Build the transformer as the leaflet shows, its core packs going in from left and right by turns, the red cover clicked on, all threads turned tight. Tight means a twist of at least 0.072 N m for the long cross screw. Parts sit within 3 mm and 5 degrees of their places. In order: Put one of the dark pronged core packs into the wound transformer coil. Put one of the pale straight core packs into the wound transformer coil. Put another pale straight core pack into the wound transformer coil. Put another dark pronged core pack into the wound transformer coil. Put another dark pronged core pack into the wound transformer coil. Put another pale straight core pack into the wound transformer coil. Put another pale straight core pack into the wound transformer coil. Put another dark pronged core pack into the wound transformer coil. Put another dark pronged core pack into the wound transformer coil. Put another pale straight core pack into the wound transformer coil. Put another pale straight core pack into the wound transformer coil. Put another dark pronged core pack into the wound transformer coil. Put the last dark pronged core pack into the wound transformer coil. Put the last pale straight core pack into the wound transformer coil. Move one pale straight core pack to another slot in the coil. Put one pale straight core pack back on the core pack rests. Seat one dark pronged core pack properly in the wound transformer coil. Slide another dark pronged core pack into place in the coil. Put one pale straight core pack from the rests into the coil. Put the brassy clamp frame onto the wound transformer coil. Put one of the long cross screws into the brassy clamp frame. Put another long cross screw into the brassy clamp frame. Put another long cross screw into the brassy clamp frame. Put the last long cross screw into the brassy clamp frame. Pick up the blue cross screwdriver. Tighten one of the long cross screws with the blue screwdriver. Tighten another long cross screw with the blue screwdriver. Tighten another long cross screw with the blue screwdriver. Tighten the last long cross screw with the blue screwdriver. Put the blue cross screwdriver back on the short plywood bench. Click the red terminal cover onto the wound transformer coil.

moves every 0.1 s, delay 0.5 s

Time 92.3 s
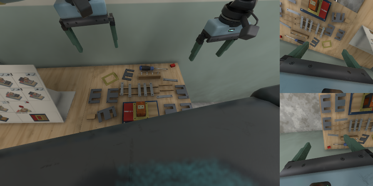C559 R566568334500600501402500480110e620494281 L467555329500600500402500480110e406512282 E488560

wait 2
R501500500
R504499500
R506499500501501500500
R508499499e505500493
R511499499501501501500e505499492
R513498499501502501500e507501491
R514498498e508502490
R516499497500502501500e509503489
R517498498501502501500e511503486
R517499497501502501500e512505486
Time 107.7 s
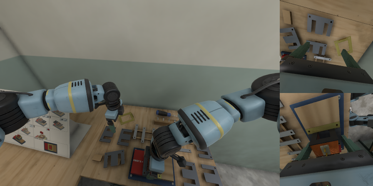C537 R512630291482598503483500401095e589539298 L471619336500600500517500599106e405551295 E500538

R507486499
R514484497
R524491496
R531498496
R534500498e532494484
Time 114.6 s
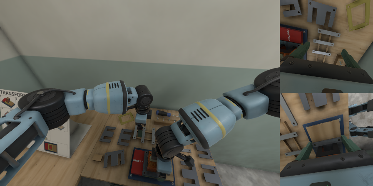C537 R524631289500600500483500401095e588535298 L505619330500600500517500599106e433553302 E500538

R501498500
R503491500
R506485499e507486496 L502501500
R514488497 L509505499
R523494496 L518509497
R529498495 L527512495
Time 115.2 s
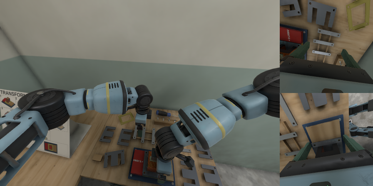C537 R524632289500600500483500401106e588535298 L505619330500600500517500599106e433553302 E500538

R531500493e538510484 L531515495
R533500491e543515480 L525513496
R536501490e546518474 L516508497
R536501489e547520469 L507505498
R533500491e538514469
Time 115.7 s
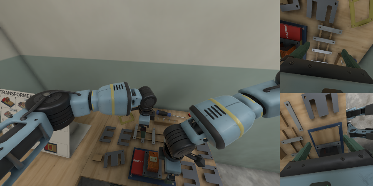C537 R532626288500600501483501401106e594530295 L510621329500600500517500599106e437554302 E500538

R524501493e527509476
R515501495e518507483
R507500498e508504492
R502500499
hold
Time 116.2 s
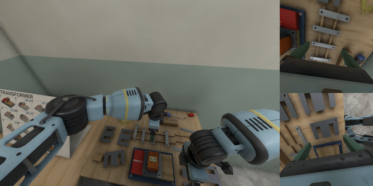C537 R550627283500600501483501401106e618538282 L520626327500600500517500599106e448558301 E500538

hold
hold
R501507501 L502507496
R501514502499500500500 L504514493500499500500
R500517501e498515502 L504518494
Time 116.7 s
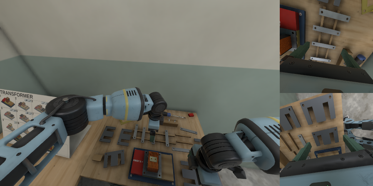C537 R556627281500600501483501401106e626541274 L520626327500600500517500599106e448558301 E500538

R500516501e501518499 L502517498
R500513500e500515499 L500515499
R500510500 L499512500
L500507500
R500502500
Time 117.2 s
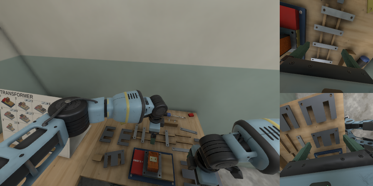C537 R556631282500600500483500401106e626543275 L521630325500600500516500599106e449560300 E500538

L500500500
hold
L500500500500500500479
hold
hold
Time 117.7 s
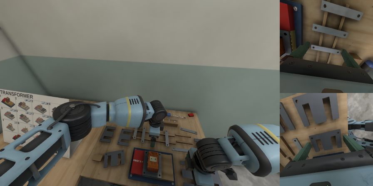C537 R556636282500600500483500401106e626549275 L521636325500600500516500599106e450564299 E500538

hold
L500498500
L498490500
L495482501e494486504
L486483503
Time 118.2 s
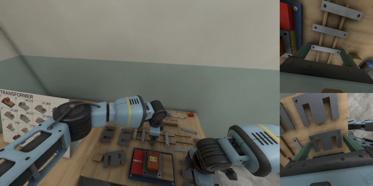C537 R556636282500600500483500401106e626549275 L521637325500600500516500599095e450564299 E500538

L476490504
L470496504
L469497503
L472497494
L478496482
L488496468e481494499
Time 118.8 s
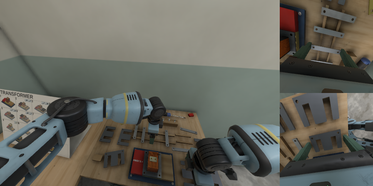C537 R556636282500600500483500401106e626549275 L518631326500600500516500599095e446559301 E500538

L499495457e490494500
L505494451e496496500
L505494451
L504494456
L504497463
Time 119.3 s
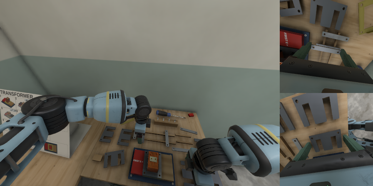C537 R556636282500600500483500401106e626549275 L503629323501600500516500599095e430558301 E500538

L503502476
L502507487
L501506495
hold
hold
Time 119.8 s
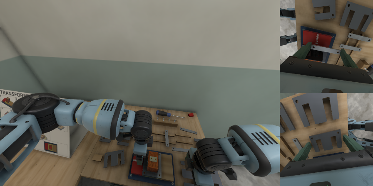C537 R556636282500600500483500401106e626549275 L504626299500600500516500599095e427556301 E500538

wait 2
L502504500
L505509499
L506508499
L506505500
hold
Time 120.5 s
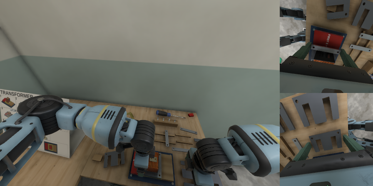C537 R556636282500600500483500401106e626549275 L505628291500600500516500599095e429558301 E500538

hold
hold
R500500500500500500479 L500501500500500500511
hold
hold
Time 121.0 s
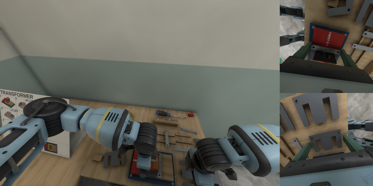C537 R556636282500600500483500401106e626549275 L507630291500600500516500599095e431560301 E500538

hold
R499495501 L498496501
R497486501 L496487504
R490481502 L491485512
R480481505 L483492520e483489500
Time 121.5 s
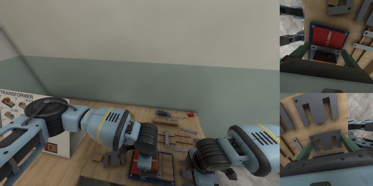C537 R556636282500600500483500401095e626549275 L507631291500600500516500599106e432560301 E500538

R470485508 L476499528
R463490510e464494530 L471501534
R462493510 L469502537
R465494509 L468502538
R475498506 L470502535
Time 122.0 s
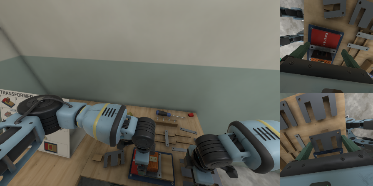C537 R553631283500600500483500401095e625547276 L504626295500600500516500599106e429558301 E500538

R486504503 L473501531
R495506501 L479501525
L485501518
R500500500 L492501509
hold
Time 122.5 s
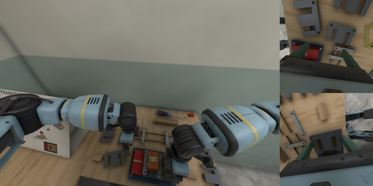C537 R535626287500600500483500401095e608544290 L489627314500600500516500599106e416555298 E500538

L500500500
hold
hold
hold
R496504502 L500507500
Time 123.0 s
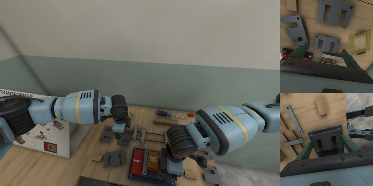C537 R532627288500600500483500401095e604546292 L480627324500600500516500599106e409555296 E500538

R492507503 L500514501e504504501
R489505503 L500517501
R487501503 L500515501
R484500503 L500514500
R482500504 L500510500
R482500504 L499506500
R483499504
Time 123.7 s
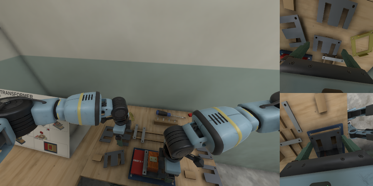C537 R530629288500600500483500401095e602547293 L480631324500600500516500599106e410556296 E500538

R487500503
R491501503
R495501502
hold
hold
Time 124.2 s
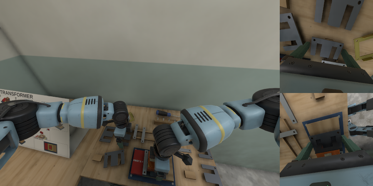C537 R521630290500600499483499401095e594549297 L480637324500600500516500599106e411559296 E500538

R500501501500500500511 L500500500500500500479
hold
hold
hold
R501499500 L500498500
R504490499e504490499 L501490499
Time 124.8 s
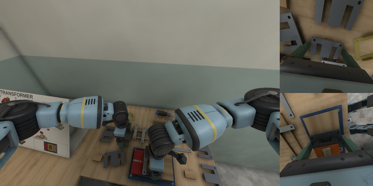C537 R518630291501600500483500401095e589550298 L480637324500600500516500599106e411559296 E500538

R508481499 L504482495
R516481497501501500500 L509481486
R524487496500503500500 L515484476
R527493501500510500500 L521487468
R526498506500519500500 L523491463e513496505
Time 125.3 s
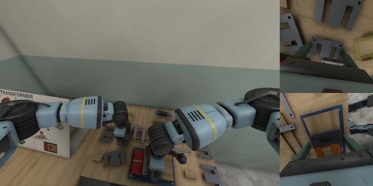C537 R518629291501600500483500401106e590550298 L480636324500600500516500599096e411559296 E500538

R524503510500527500500 L525493460e518496506
R522505513500532500500 L524493460
R521506513500534500500e519503488 L521494465
R522507513500534500500e518502488 L517496472
R522506514500534499500 L511501482
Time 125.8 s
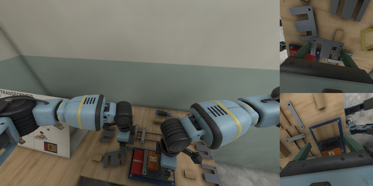C537 R529622290500600500472500404106e600544294 L487628312500600500516500599096e412556297 E500538

R522506514500534499500 L505507491
R522506514501535500500 L502506497
R522507514501535500500
R521506513500532500500e512502489
R518505512500528500500
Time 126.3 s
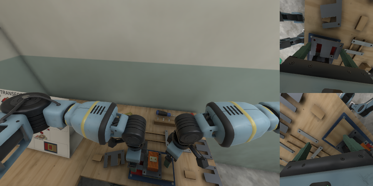C537 R541625297500600500422500438106e612546287 L498625294500600500516500599096e422555300 E500538

R513503508500521500500
R509503505500514500500
hold
R501500501500502500500
hold
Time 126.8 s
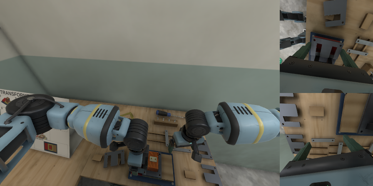C537 R553629305500600500400500496106e620549280 L499627292500600500516500599096e423557300 E500538

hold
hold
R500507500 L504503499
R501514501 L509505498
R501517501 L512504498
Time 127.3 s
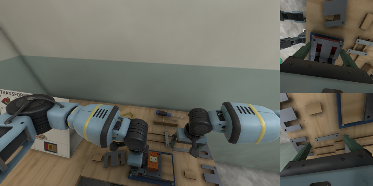C537 R556629307500600499401500515106e623549278 L499627292500600500516500599096e423557300 E500538

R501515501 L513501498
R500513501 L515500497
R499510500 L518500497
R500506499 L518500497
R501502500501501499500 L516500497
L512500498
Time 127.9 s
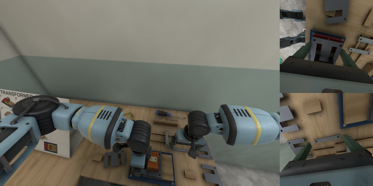C537 R556634307500600499401500514106e622552278 L502629292500600500516500599096e427558300 E500538

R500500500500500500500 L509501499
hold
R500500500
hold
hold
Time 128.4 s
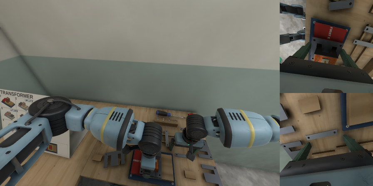C537 R556639307500600500401500515106e621554279 L511629290500600500516500599096e435560301 E500538

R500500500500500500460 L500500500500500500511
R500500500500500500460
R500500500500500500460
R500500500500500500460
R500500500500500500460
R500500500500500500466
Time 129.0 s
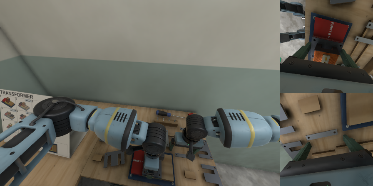C537 R556639307500600500401500515106e621554279 L513629290500600500516500599096e438560301 E500538

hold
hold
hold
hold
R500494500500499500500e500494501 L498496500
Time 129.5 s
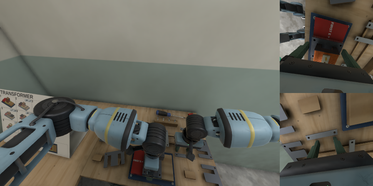C537 R556639307500600500401500515038e621554279 L513629290500600500516500599107e438560301 E500538

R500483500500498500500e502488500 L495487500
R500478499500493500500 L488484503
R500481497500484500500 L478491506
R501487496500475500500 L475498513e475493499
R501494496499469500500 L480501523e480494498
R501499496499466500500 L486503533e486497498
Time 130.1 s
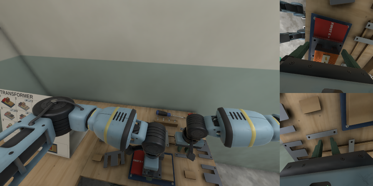C537 R556637307500600500401500514025e621553279 L513628290500600500516500599107e437560301 E500538

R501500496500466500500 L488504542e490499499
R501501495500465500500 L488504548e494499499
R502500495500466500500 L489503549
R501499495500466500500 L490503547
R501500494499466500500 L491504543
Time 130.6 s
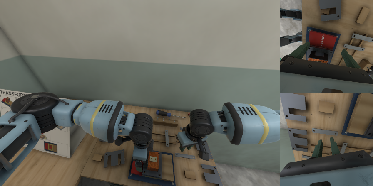C537 R557629306500600500404500473025e623548278 L503625298500600500516500599107e427556301 E500538

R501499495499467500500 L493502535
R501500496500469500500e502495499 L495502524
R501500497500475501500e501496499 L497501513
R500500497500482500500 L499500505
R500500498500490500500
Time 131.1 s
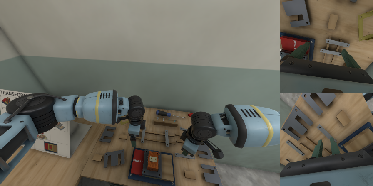C537 R557630303500600500440501420025e624547277 L497627323500600499516501599107e424556300 E500538

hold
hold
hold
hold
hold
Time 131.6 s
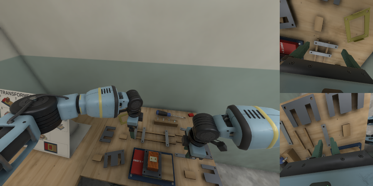C537 R558629301500600501482501402025e624545276 L495627332500600500516500599107e426557300 E500538

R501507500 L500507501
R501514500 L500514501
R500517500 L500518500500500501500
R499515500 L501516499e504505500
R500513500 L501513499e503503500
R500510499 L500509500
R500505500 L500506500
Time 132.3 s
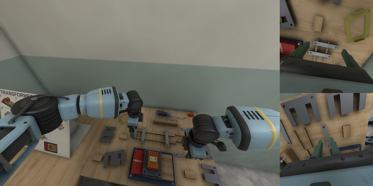C537 R558631301500600500483500401025e625546276 L495629333500600500516500599107e426557300 E500538

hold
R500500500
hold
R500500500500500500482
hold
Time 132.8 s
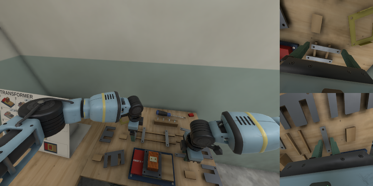C537 R558638301500600500483500401025e623550277 L495636332500600500516500599107e428561300 E500538

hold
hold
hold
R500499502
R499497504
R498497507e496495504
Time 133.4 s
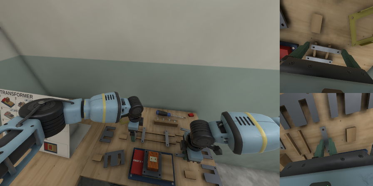C537 R558638301500600500483500401015e623550277 L495637332500600500516500599107e428561300 E500538

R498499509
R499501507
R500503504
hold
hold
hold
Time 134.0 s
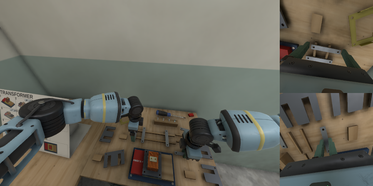C537 R557638303500600501483500401015e622549278 L495637333500600500516500599107e428561300 E500538

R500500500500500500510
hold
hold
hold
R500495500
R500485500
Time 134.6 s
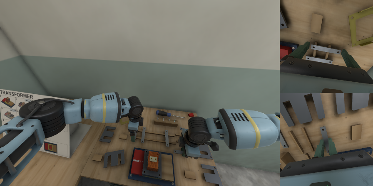C537 R557638305500600500483500401015e621550279 L495637332500600500516500599107e428561300 E500538

R500479500
R500481500
R500487500
hold
hold
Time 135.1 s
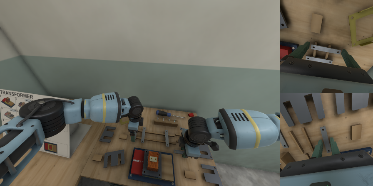C537 R557638305500600500483500401025e622549279 L495637332500600500516500599107e428561300 E500538

hold
R500500501500495500540
R500499501500489500540
R500499500500482500540
R500500500500475500540e498495502
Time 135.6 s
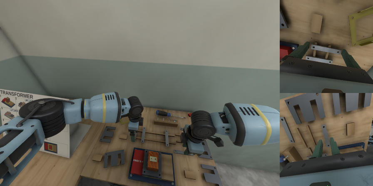C537 R557630305500600500483500401025e623546278 L495637333500600500516500599107e428561300 E500538

R500500501500470500540
R500499501499468500533
R500499501499468500500
R500500501500467500500
R500500500500467500500e499495501
